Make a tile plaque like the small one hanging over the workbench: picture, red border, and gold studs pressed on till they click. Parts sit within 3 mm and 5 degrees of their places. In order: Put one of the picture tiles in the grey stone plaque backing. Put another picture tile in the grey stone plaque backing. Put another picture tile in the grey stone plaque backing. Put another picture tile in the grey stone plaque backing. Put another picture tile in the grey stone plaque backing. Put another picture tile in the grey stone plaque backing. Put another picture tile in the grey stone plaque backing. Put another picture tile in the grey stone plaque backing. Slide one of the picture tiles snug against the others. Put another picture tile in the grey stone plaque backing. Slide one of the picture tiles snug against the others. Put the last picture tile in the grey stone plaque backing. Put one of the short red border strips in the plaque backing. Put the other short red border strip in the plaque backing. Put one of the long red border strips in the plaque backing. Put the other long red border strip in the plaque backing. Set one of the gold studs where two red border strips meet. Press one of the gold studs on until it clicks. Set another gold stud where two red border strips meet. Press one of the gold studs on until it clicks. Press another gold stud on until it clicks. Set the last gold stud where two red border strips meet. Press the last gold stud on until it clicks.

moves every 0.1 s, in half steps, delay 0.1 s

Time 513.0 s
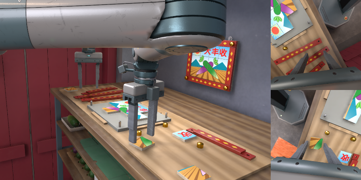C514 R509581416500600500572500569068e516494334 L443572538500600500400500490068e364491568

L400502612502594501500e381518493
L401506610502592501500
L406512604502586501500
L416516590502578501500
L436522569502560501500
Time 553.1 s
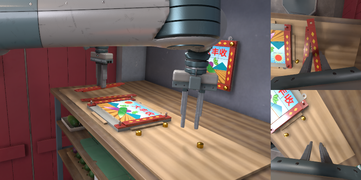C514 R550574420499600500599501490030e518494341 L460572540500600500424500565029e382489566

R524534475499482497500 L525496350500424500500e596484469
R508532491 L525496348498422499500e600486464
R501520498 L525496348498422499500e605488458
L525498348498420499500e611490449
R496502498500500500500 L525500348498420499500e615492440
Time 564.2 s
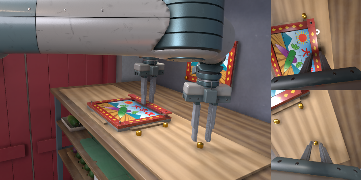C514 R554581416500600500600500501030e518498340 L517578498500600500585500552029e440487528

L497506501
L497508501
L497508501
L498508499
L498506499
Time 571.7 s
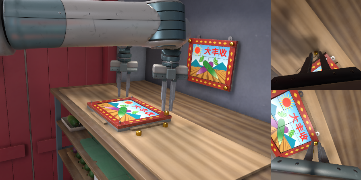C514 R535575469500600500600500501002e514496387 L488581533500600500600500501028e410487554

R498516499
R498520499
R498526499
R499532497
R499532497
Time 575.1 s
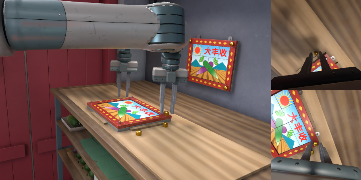C514 R535578469500600500600500501028e514498387 L488581533500600500600500501028e410487554

R497486497
R497476492501494498500
R497468488501484498500
R496470474500462500500
R493480456500438500500
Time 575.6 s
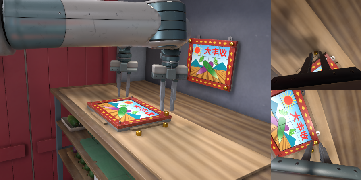C514 R534574468501600500599499511027e515495385 L488581533500600500600500501028e410487554

R490494441500418500503
R488504436500408500500e513498443
R489512443499418502500e510508450
R492522457499438502500e507512468
R494530474499464502500e504524484
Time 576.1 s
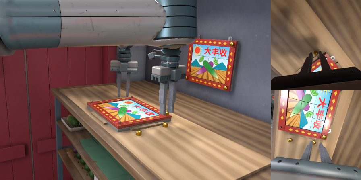C514 R532574457501600500578499563030e517495374 L488581533500600500600500501028e410488554

R497534488500482500500e502522496
R496528494
R496516498
R498504499
hold
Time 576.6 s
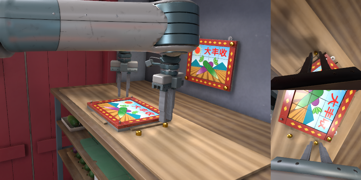C514 R532581454500600500569500572030e518498371 L488581533500600500600500501028e410488554

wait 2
R499512497 L499512497
R499524497500502500500 L499524497
R499528497 L499528497
R500522500 L498520499
R499512497 L498512499
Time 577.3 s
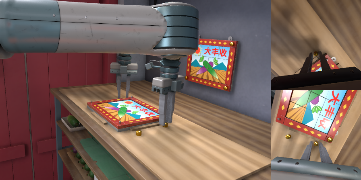C514 R532584454500600500570500571030e518501372 L489585532500600500600500501028e410490554

R499504497500500500470 L496504498501500498472
hold
hold
hold
hold
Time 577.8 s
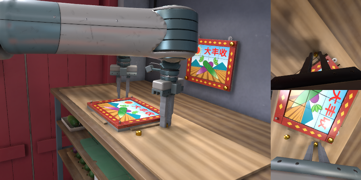C514 R532586454500600500570500571019e518501372 L488586532500600500600500501028e410491554

hold
hold
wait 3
R498494499 L499494497
R498478499 L499478497
R496458498 L501456498
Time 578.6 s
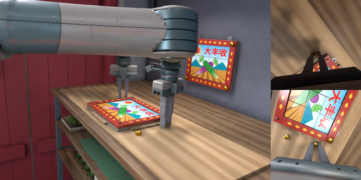C514 R532585455500600500570500571019e518501372 L488585532500600500600500501019e410490554

R485434494 L504434495e505470493
R466424488 L509424493e509460489
R435436479 L523440486
R405462468 L535468480
R376488460 L543498475
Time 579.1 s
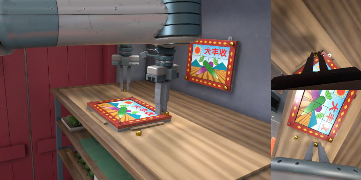C514 R522572452501600500570499571019e518493367 L492572531500600500600500501019e412483552

R358504455 L543514475
R358514455 L535518480500500500500
R371518461e501502492 L521514485
R402518469 L509508493
R435514479
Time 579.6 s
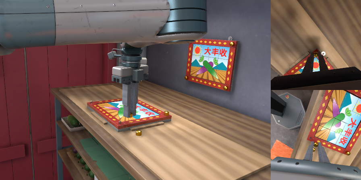C514 R496574444501600500570499571019e518492363 L499575527500600500600500501019e419486548

R465508490
R484504496
hold
hold
R498498499500498500500
hold
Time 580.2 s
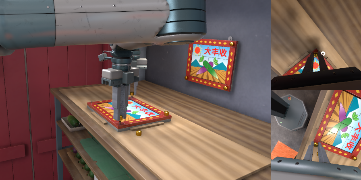C514 R490576442500600500570500571019e518492364 L499576527500600500600500501019e419487548

hold
R500502500
R500506500 L500500500
R500506500 L500502500
R498504499 L499504497
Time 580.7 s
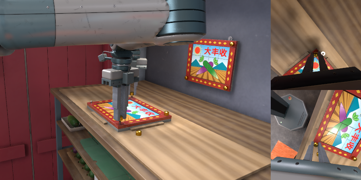C514 R490576442500600500570500572019e518493364 L499576527500600500600500501019e419487548

R499504497 L499502497
R499504497 L499502497
R499504497 L498504499
R498504499 L498506499
R498504499
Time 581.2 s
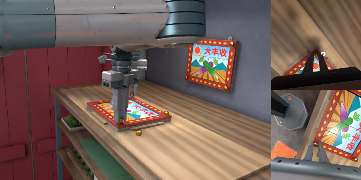C514 R490578442500600500570500572019e518494364 L499577527500600500600500501019e419488548

hold
hold
hold
R498500499 L498500499
R498504499500500500510 L498504499500500500510
R498504499500500500507 L498504499500500500507
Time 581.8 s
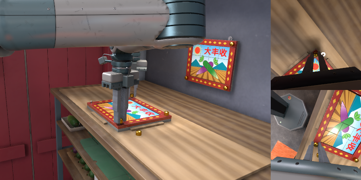C514 R490579442500600500570500572028e518495364 L499578527500600500600500501027e419488548

R499502497
L499498497
R499496497 L499496497
R498488499 L497486497
R498478499 L499476497
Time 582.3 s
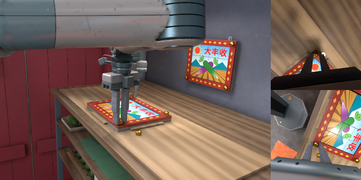C514 R490579442500600500570500572026e518495364 L499578527500600500600500501026e420488548

R498476499 L498474499
R498480499 L498480499
hold
R499496497500500500475 L498496499500500500474
R499502497 L498502499e509500495
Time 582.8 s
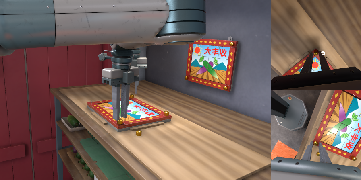C514 R490575442500600500570500572020e518493364 L499575527500600500600500501026e419486548

R499508497 L499508497
R498516499 L499516497
R498522499 L499522497
R498528499 L498524499
R498534499 L498530499
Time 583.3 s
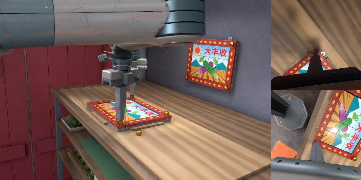C514 R490576442501600500570500572000e518493364 L499576527501600500600499501000e420487548

hold
hold
R498520499 L498518499
R498506499 L498504499
R498498499 L498496499
